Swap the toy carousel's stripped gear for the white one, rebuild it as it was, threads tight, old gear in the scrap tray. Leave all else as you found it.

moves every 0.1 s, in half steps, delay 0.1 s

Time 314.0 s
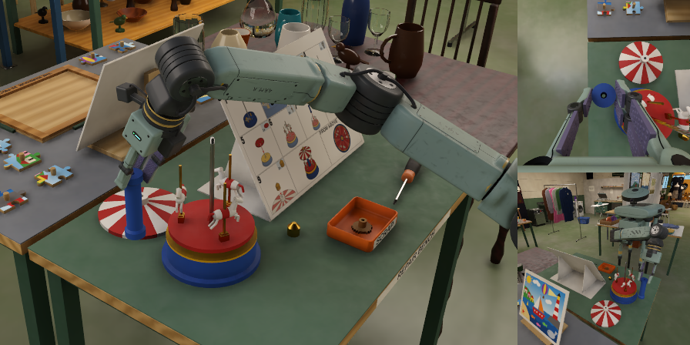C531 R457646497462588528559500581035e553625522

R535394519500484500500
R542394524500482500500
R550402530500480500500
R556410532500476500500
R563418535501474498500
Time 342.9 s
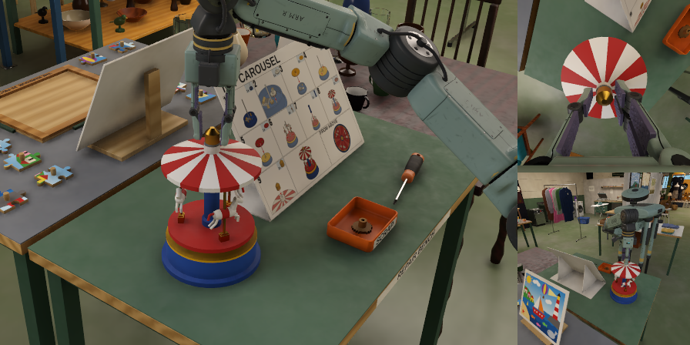C531 R487638516500600499600501510035e569613534

R499502497500388500500
R501500498500386500500
R500500500500386500500
R500500500500388500500
R500500500500388500500
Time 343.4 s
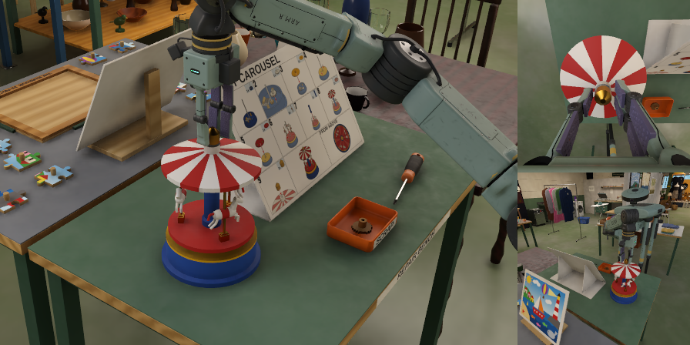C531 R487638516501600499549500587035e567615534

R502500501500388500500
R502500501500386500500
R500500500500386500500e500498500
R500500500500390500500
R500500500500388500500e503496499
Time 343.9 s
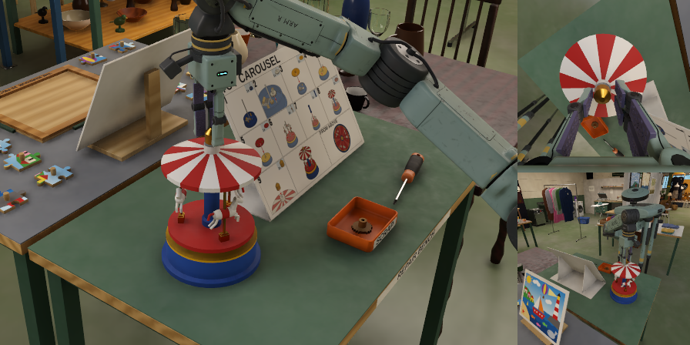C531 R487638516501600500448500585035e565617534

R500500500500386500500
R500500500500390500500
R500500500500386500500e501502503
R500500500500388500500
R500498500500390500500e502498501
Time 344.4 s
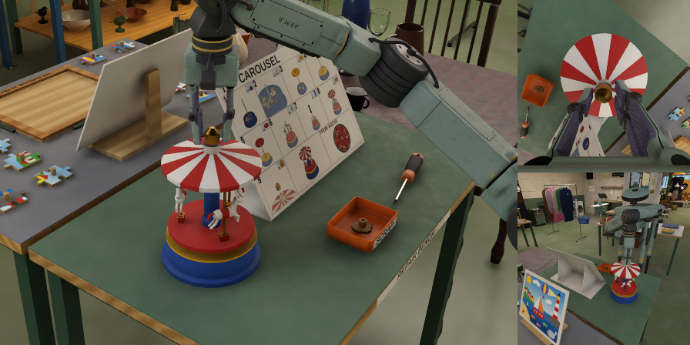C531 R487638516500600501401500485035e566617535

R499500502500386500500
R499500502500386500500
R500500500500390500500e501502503
R500502500500388500500
R500500500500396500485e499502502
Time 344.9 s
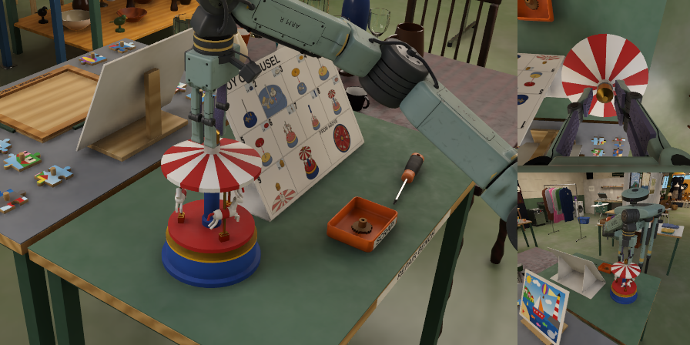C531 R487638516499600501456500410035e566618535

R500500500501434498500
R500500500500478500500
hold
hold
hold
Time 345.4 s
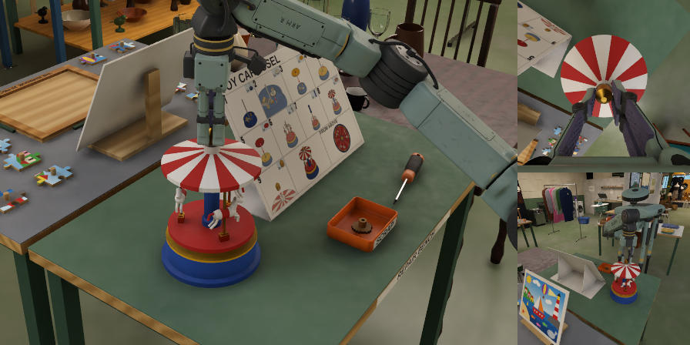C531 R487638515499600500495500400025e566618536

R500500504501502498493
R500500504501502498504
hold
hold
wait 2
R500500504500548500500
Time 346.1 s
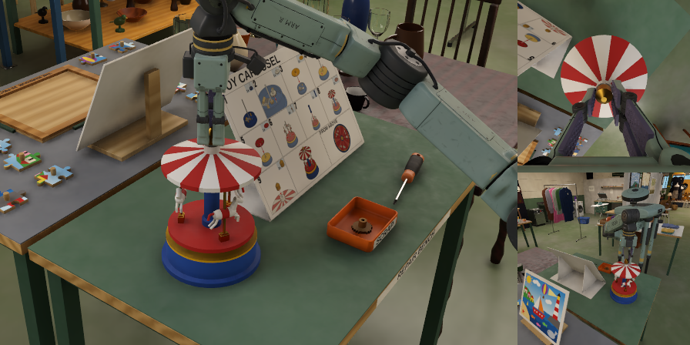C531 R487638515499600500495500400025e565618535

R500500504500596500500
R500500504500612500500
R500500504500614500500
R501500503502616501500
R501500503502616501500
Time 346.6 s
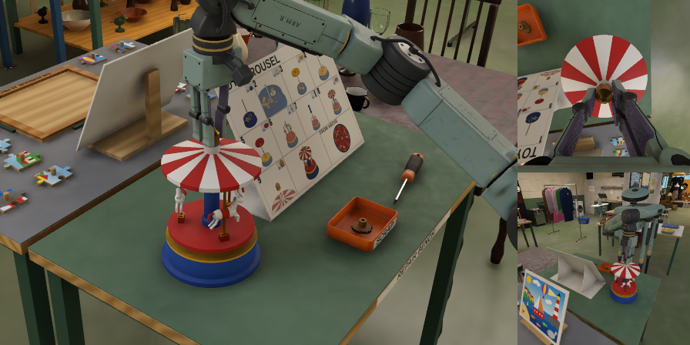C531 R487638515500600501420500440025e566616535

R501500503500614500500
R499500502500614500500
R499500502500614500500e508480492
R499500502500614500500
R499500502501614498500
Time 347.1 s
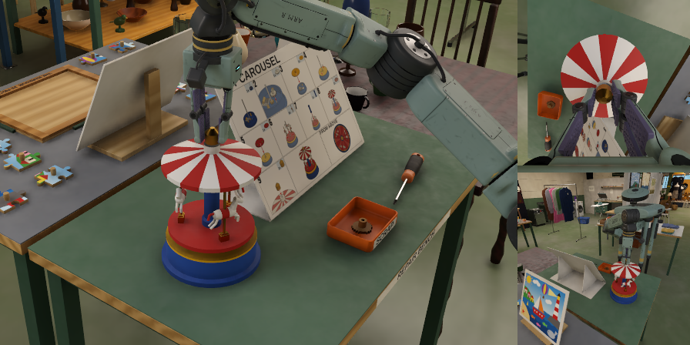C531 R488638515500600500409500540025e568613534

R499500502501616498500
R497500501500614500500
R497500501502614501500
R497500503502614501500
R497500503500616500500e500498500
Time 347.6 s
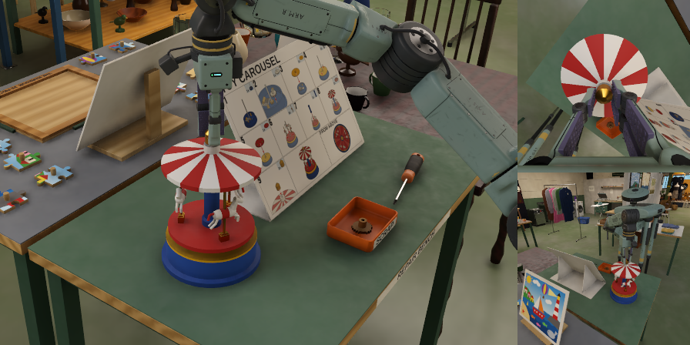C531 R488638515501600499492501600025e570609532

R498500504500614500500
R498502504502614501500e501502503
R498500504502614501500
R498500504502616501500e498502504
R498500504503614499500
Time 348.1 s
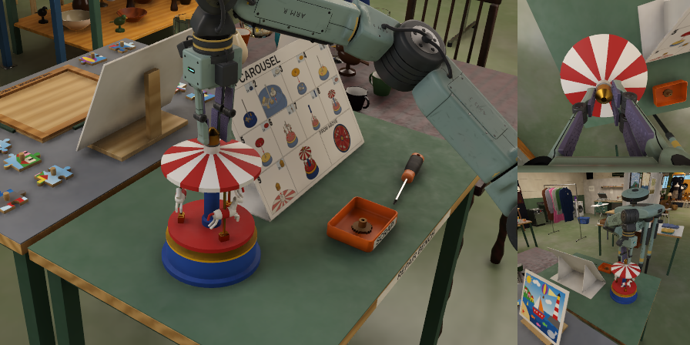C531 R487638515500600498583501556025e571608532

R498500506501616498500e500502500
R498500506500616500500e499502502
R500500504502614501500e500502504
R500500504503616499500
R500500506501608498510e501498498
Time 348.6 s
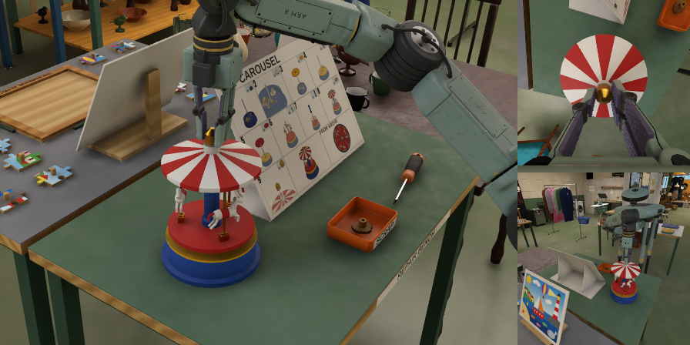C531 R487638515499600499589500455025e571609533

R500500504500570500509
hold
hold
R498500499502492501500
R498500499502454501500
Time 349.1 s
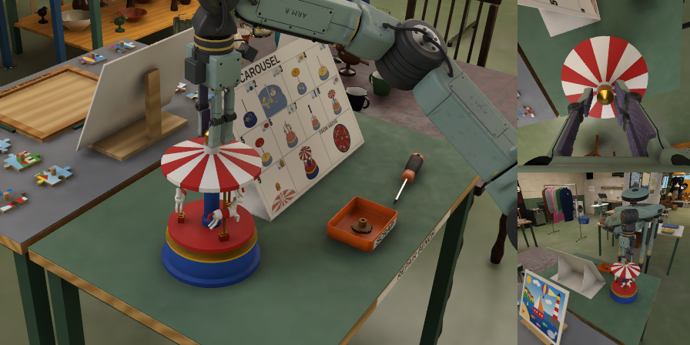C531 R487638516499600499564500423034e571608533

R500500500500412500500
R500502500501390498500
R500500500500386500500
R501500498500388500500
R502500501500386500500
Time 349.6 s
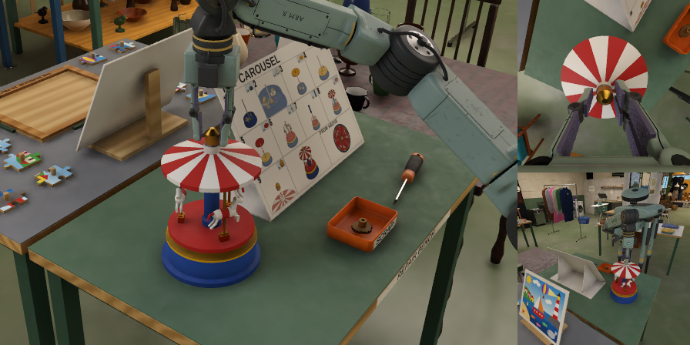C531 R487638516499600499600501500034e569611534

R500500500500388500500
R498500499500390500500
R501500498500386500500
R501500498500386500500
R500500500500388500500
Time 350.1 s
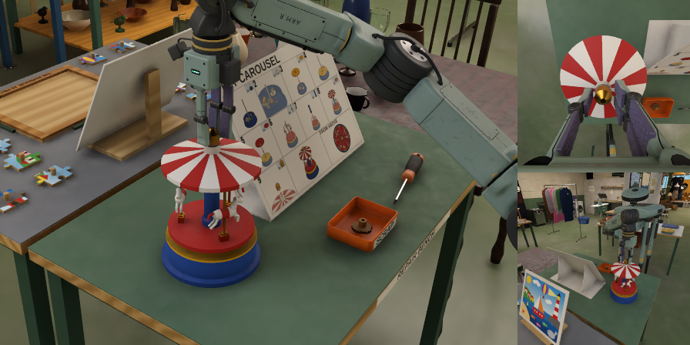C531 R487638516500600499548501588034e567615535

R500500500500390500500
R500502500500388500500
R500500500500386500500
R500500500500386500500e501498498
R500500500500390500500
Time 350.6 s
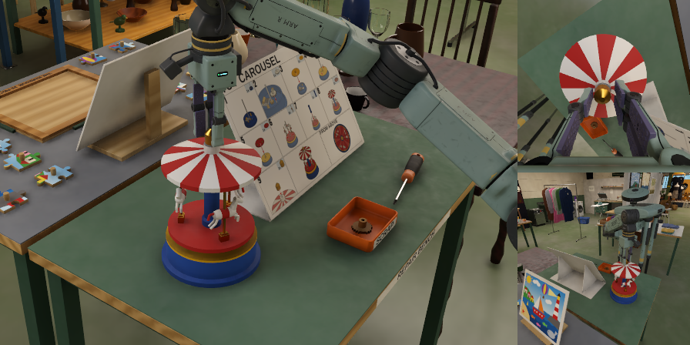C531 R487638516501600500447501585034e565618535

R502500501500388500500
R500500500500386500500e502498501
R500500500500388500500
R502498501500388500500
R499500502500386500500e501502503
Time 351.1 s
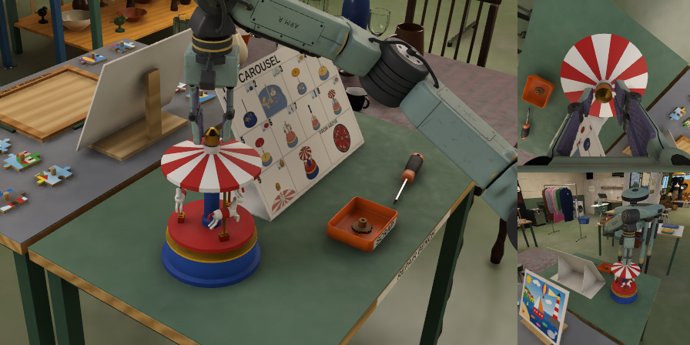C531 R487638516500600501400500495034e566617535

R499500502500388500500
R500500500500388500500e501500503
R500502500500388500500
R499502502500386500500e502500501
R500500500500396500486
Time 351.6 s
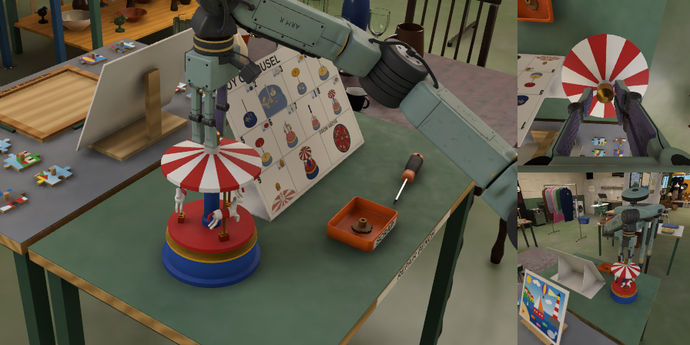C531 R487639516499600501465500406034e566618536

R500498500500434500500
R500500500500478500500
hold
hold
hold
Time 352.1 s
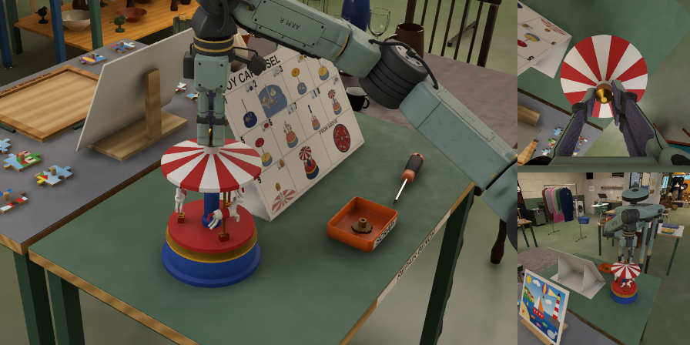C531 R487638515499600500495500400025e566618536

R500500504500502500493
R500500504500502500504
hold
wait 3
R500500504500548500500
R500500504501596498500
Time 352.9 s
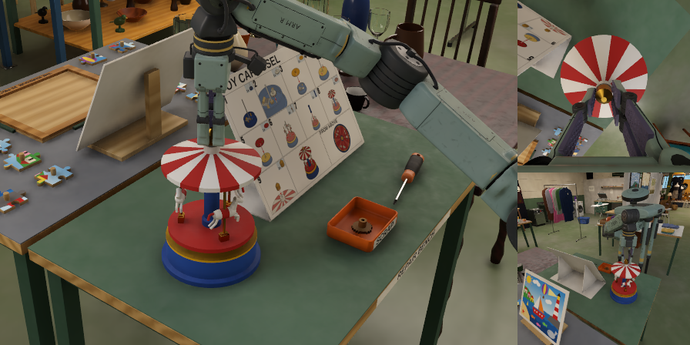C531 R487638515499600500491500400025e566618536

R500500504501614498500
R500500504502616501500
R501500503502616501500
R501500503500616500500
R501500503500614500500
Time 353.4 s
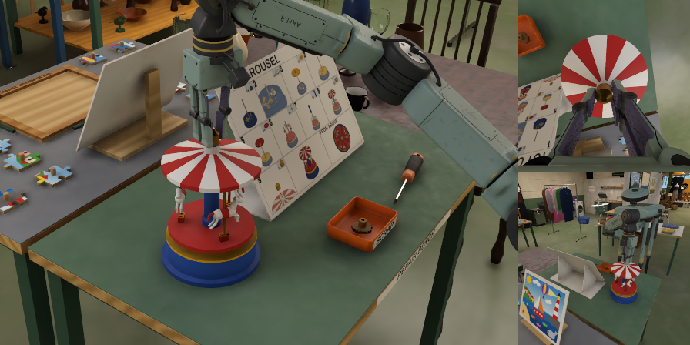C531 R487638515500600501414500449025e567616535

R499500502501616498500
R499500502501614498500
R499500502502614501500
R499500502502614501500e509480495
R499500502502616501500
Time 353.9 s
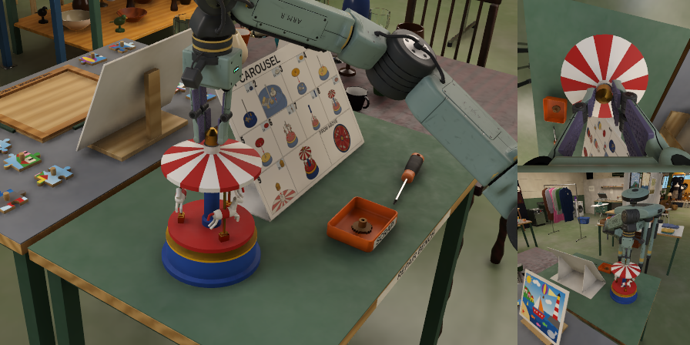C531 R488638515501600500413501550025e568613534

R499502502500614500500
R498502504501614498500
R498502504501616498500
R497502503502614501500e503496499
R498502504502614501500
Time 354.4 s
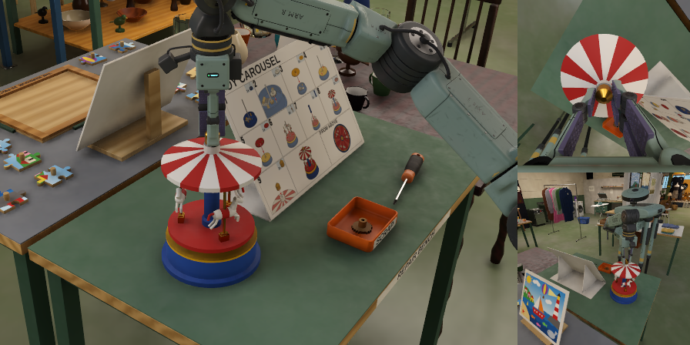C531 R487639515501600499502501600025e570609532

R498502504502614501500e501500503
R498500504502614501500
R498500504500616500500e499502502
R498500504500614500500
R498500504501616498500e499502502
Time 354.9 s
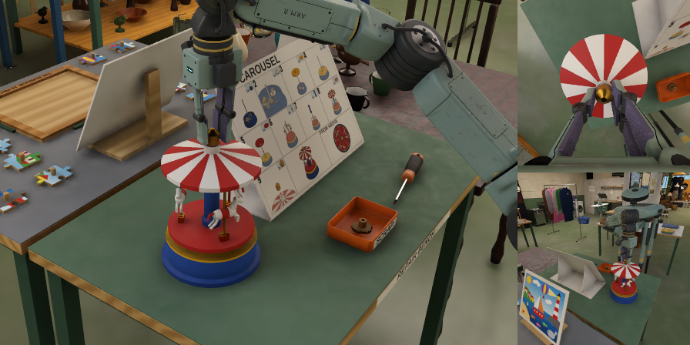C531 R487639515500600499588501547025e571608533

R498500504503616499500e498504504
R498500504502614501500
R500500504500616500500e502500501
R500500504500606500510
R500500504500566500509e499502502
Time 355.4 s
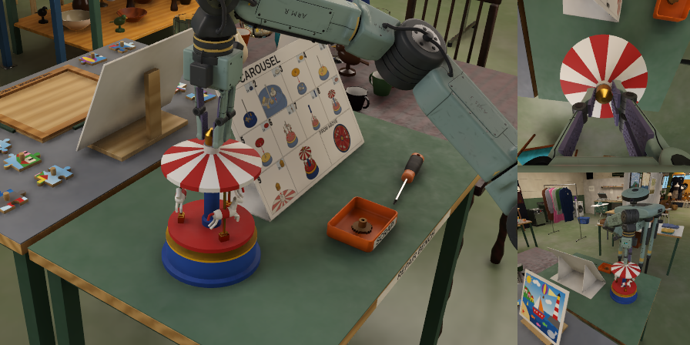C531 R487639515499600499583500444025e571608533

R499500502500524500500
hold
R500502500500492500500
R500500500500452500500
R500500500500410500500
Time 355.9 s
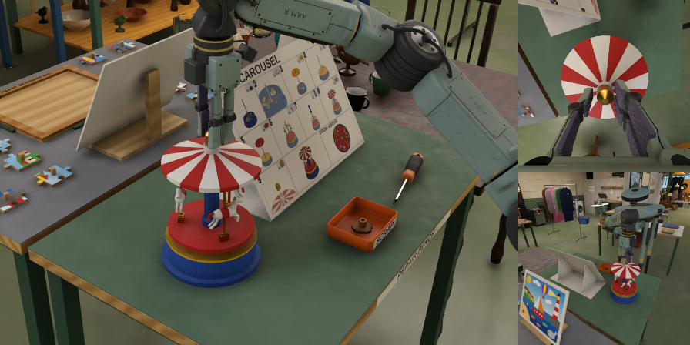C531 R487639516499600499565500424034e571609533

R499500497500392500500
R500500500500390500500
R500500500500386500500
R500500500500388500500
R500500500500388500500
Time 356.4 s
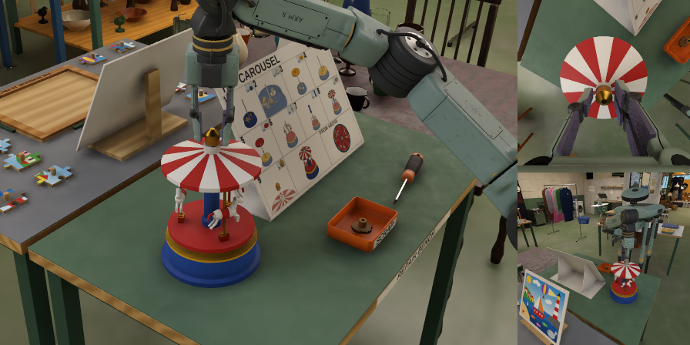C531 R487639516500600499599500510034e569613534

R501500498500386500500
R501502498500386500500
R500500500500386500500
R500500500500388500500
R500500500500388500500
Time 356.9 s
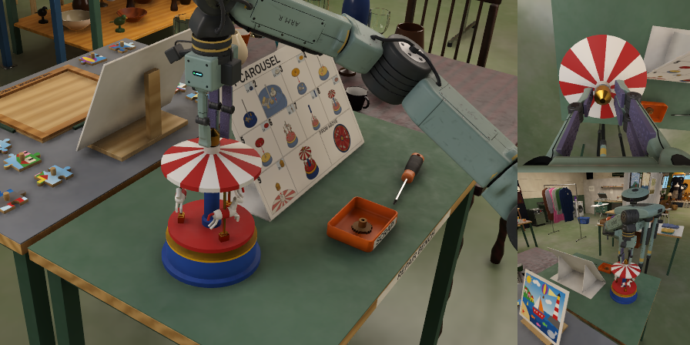C531 R487639516501600499539500592034e566616535

R500500500500388500500
R500500500500390500500
R500500500500388500500e502498501
R500500500500386500500
R502500501500386500500e502498501
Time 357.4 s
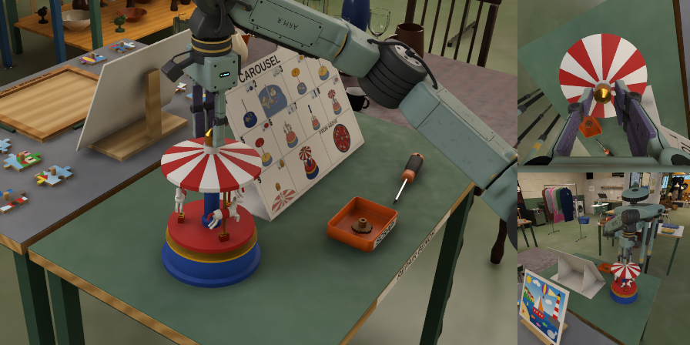C531 R487639516501600500439500579034e565618535

R500500500498388499500
R500500500498386499500e502500501
R500500500500386500500
R500500500500388500500
R499500502500388500500e501500503
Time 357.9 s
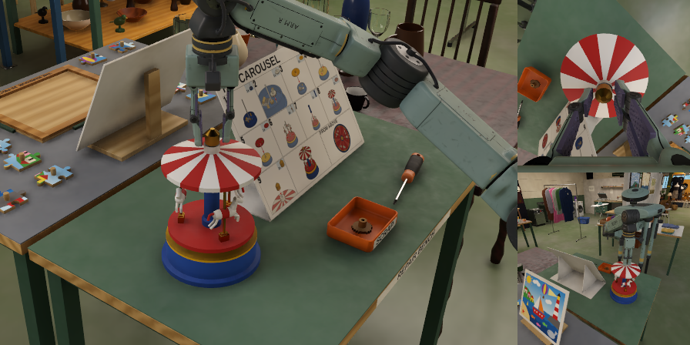C531 R487639516500600501401500484034e566618535

R499500502500386500500
R500500500500388500500
R500500500500388500500e501502503
R500500500500394500486
R500500500500436500500
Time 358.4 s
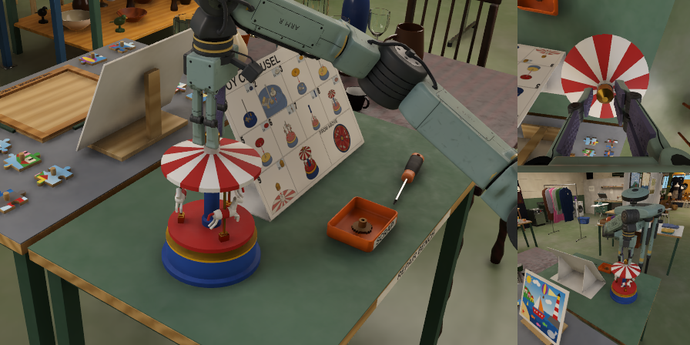C531 R487639516499600501475501403034e566619536

R500502500500476500500
R499500502
hold
hold
R500500504500502500493
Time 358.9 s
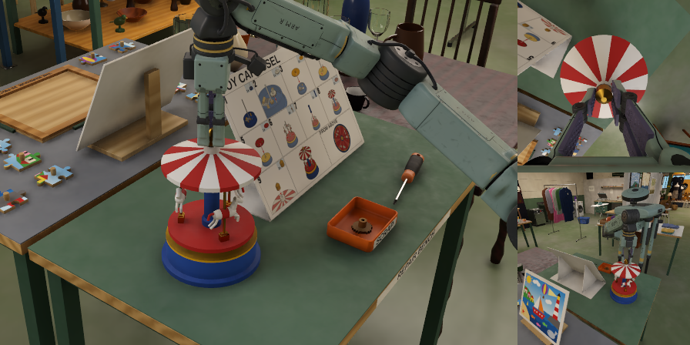C531 R487639515499600500495500400025e565619536

R500500504500502500504
hold
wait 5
R500500504500550500500
R500500504500596500500
R500500504500614500500
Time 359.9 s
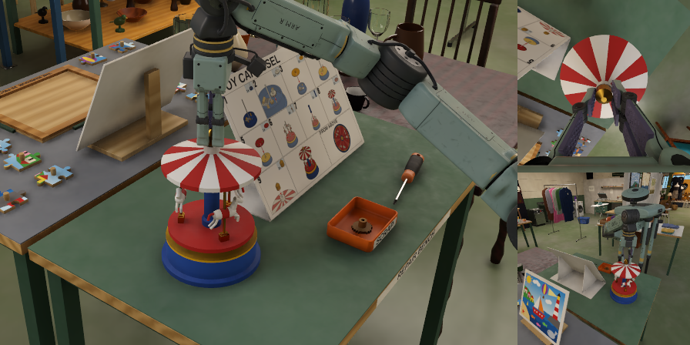C531 R487639515499600500481500402025e566619536

R500500504500616500500
R501500503500616500500e509482495
R501500503501614498500
R501500503501616498500
R499500502502616501500
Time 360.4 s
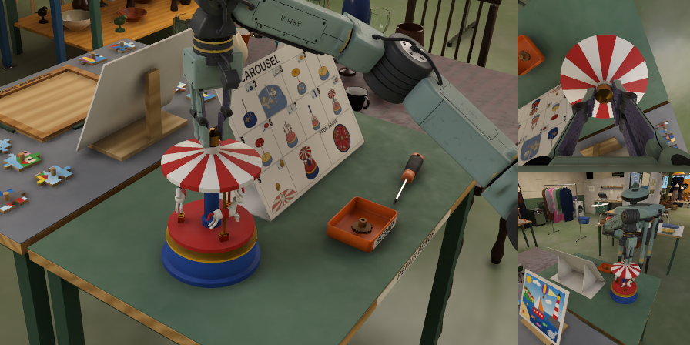C531 R487639515500600500402500478025e568614535

R499500502503614499500
R499500502501614498500
R499500502500614500500
R499500502500616500500
R499500502500616500500
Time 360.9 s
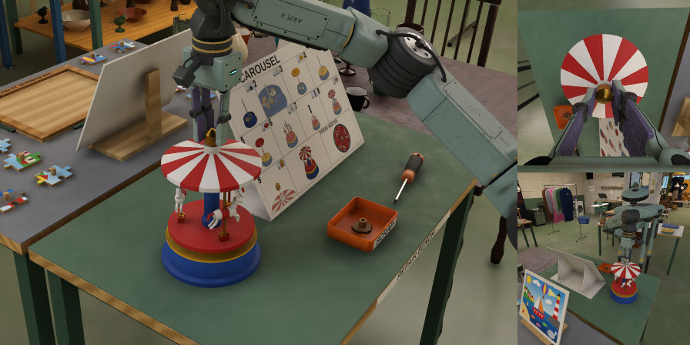C531 R488639515501600500426501567025e569612533

R499500502500616500500
R498500504501616498500
R498500504501614498500e502492494
R498500504502618501500e502498501
R498500504502618501500
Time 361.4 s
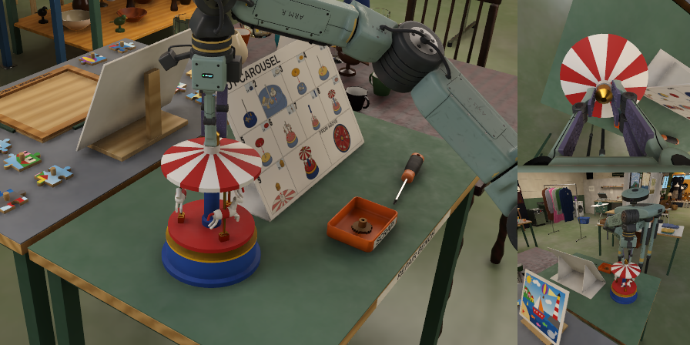C531 R487639515501600499522501597025e570609532

R498500504502616501500e501500503
R498500504502614501500
R498500504501616498500e500500500
R498500504501616498500e499504502
R498500504500616500500e499502502
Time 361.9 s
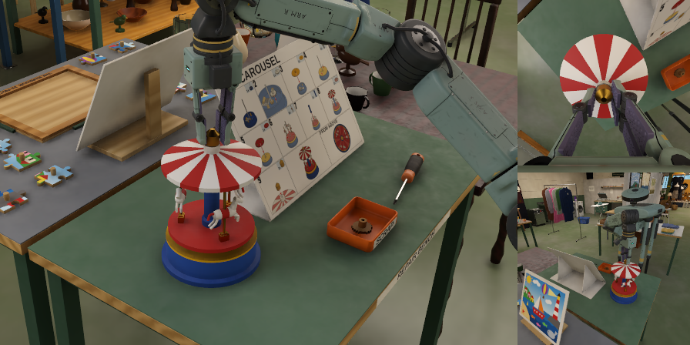C531 R487639515500600499599500516025e571609533

R498500504502616501500e502500501
R500500504503616499500e500500500
R500500504500608500510
R500500504500568500509e500500500
R498500504500524500500
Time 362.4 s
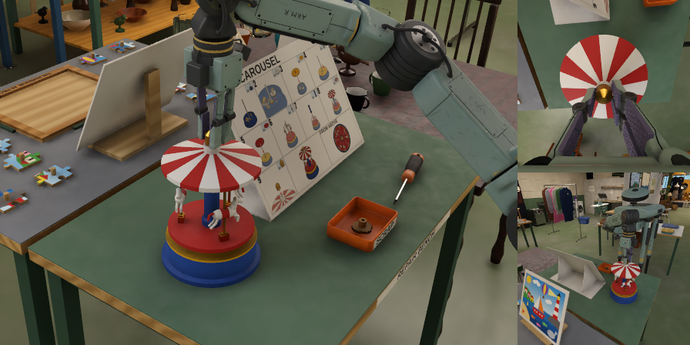C531 R487639516499600499571500430026e571608533

R498502499
R500500500500494500500
R500500500500454500500
R500500500500410500500
R500500500500390500500
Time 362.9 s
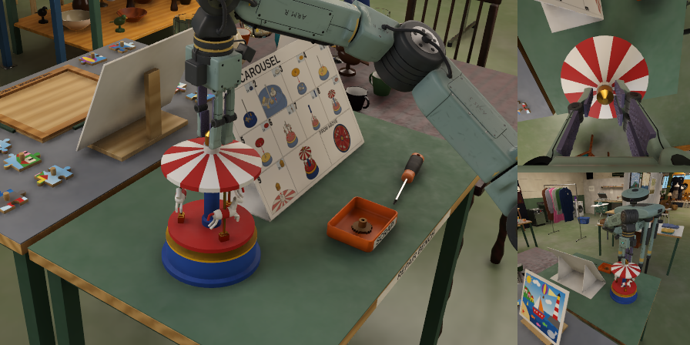C531 R487639516499600499580500440034e570610534

R500500500500388500500
R501500498500390500500
R500500500500386500500
R500500500500388500500
R501500498500388500500
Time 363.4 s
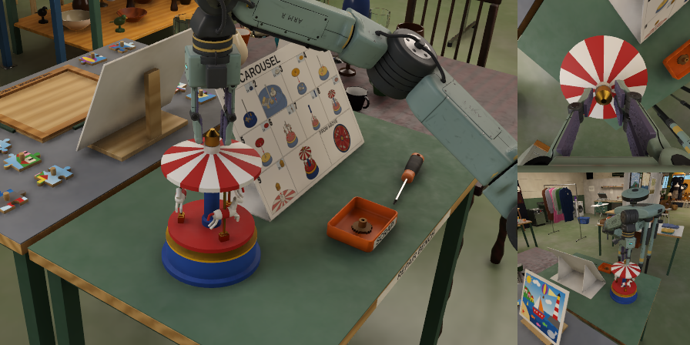C531 R487639516500600499595500531034e568613535

R501502498500388500500
R500500500500388500500
R500500500500386500500
R500500500500388500500
R500500500500390500500
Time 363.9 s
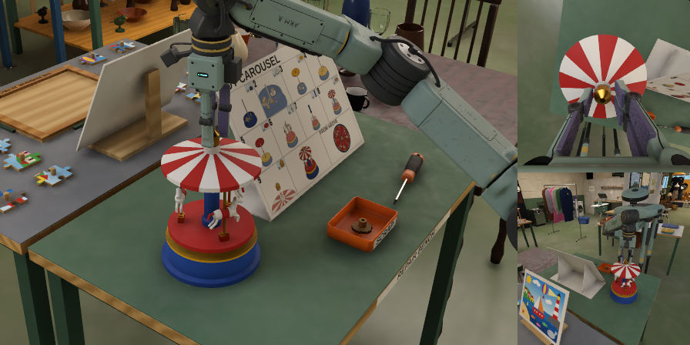C531 R487639516501600499518500598034e566617535

R500500500500388500500
R500500500500386500500e502498501
R500500500500386500500
R500500500500390500500
R500502500498388499500e502498501
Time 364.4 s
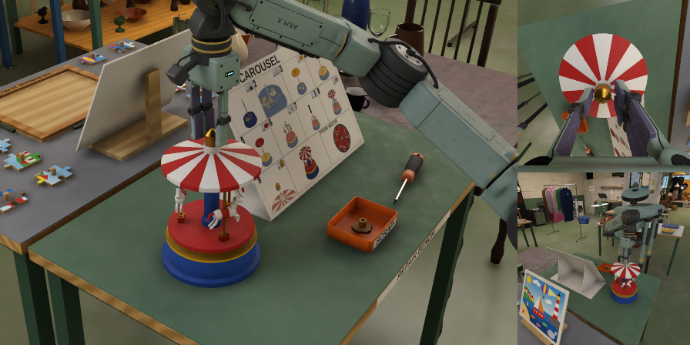C531 R487639516501600501423500564034e565618535

R500500500498386499500
R501498503500386500500
R500500500500390500500e501502503
R499502502500390500500
R499500502500388500500
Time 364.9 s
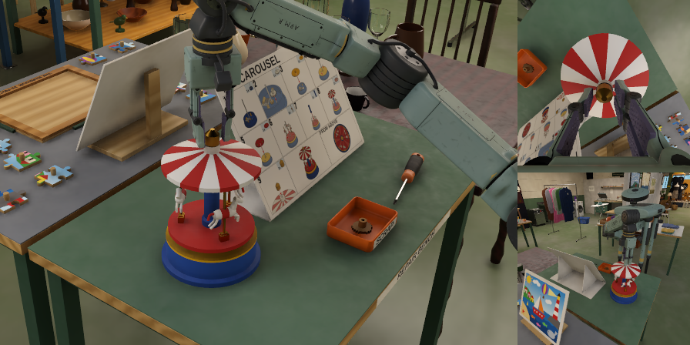C531 R487639516500600501407501463034e566618535

R500500500500388500500e502498501
R500500500500388500500
R500498500500396500466
R500500500500432500500
hold
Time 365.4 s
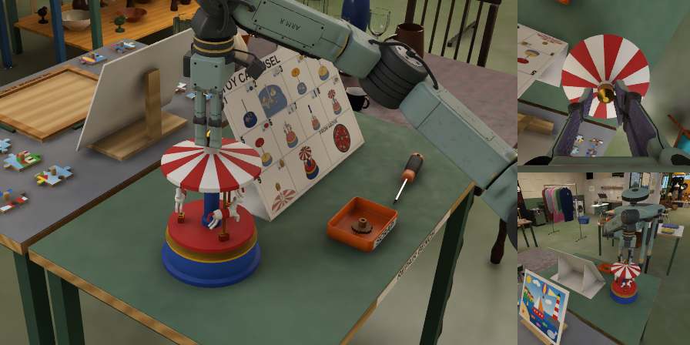C531 R487639516499600500491500400030e565619536

hold
hold
hold
hold
hold
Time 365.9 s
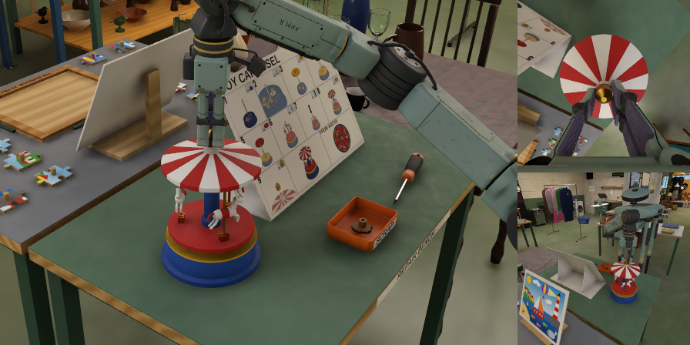C531 R487639515499600500495500400024e565619536

R500500504500526500500
R500500504500550500500
R500500504500560500500
R501500503500562500500
R501500503500560500500
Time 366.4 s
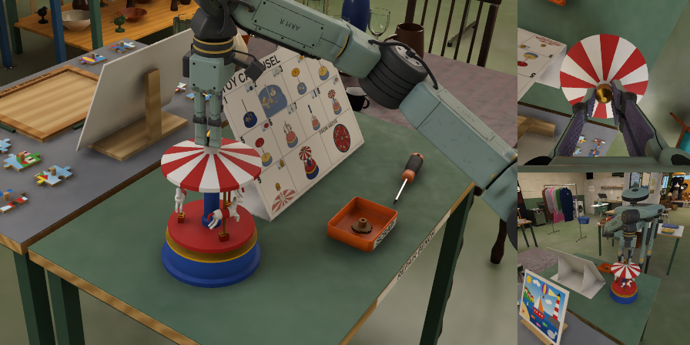C531 R487639515499600501461500408024e566618536

R501500503500560500500
R501500503500560500500
R501500503500560500500
R501500503500562500500
R501500503500562500500e506486496
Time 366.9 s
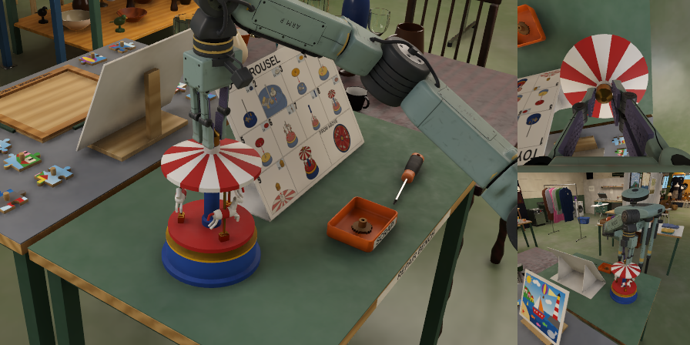C531 R487639516499600501422500437024e566617536

R501500503500560500500
R501500503500560500500
R499500502500562500500
R499500502500560500500
R499500502500560500500
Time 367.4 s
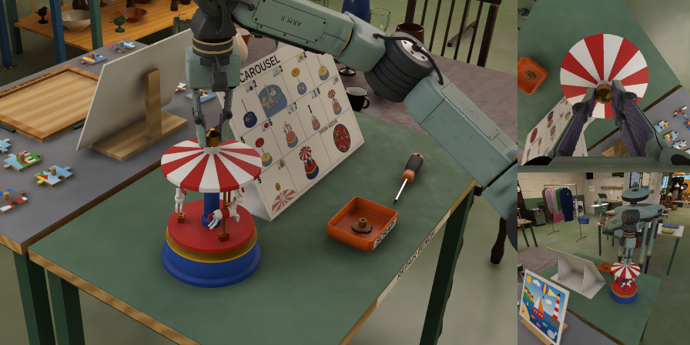C531 R487639516500600501401500488024e568614535

R499500502500560500500
R499500502500562500500
R499500502500562500500
R499500502500562500500
R499500502500560500500
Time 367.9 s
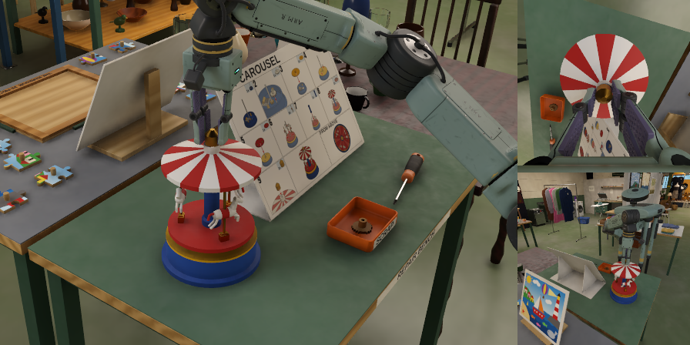C531 R488639516500600501409500542024e568613534

R499500502500562500500
R499500502500562500500
R497500501500562500500
R497500501500562500500
R497500501500560500500
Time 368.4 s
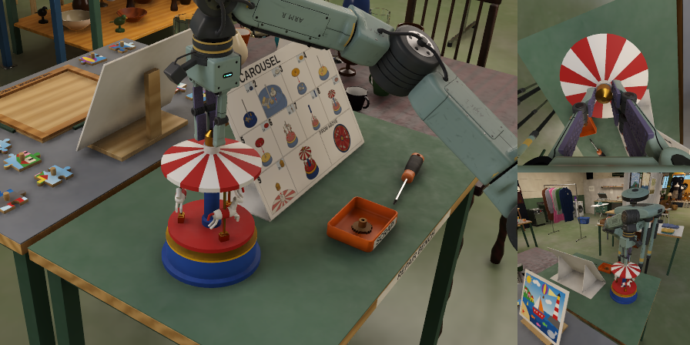C531 R488639515501600500445500583024e569611533

R497500501500560500500
R497500503500562500500
R497500503500560500500
R497500501500562500500
R497500501500560500500
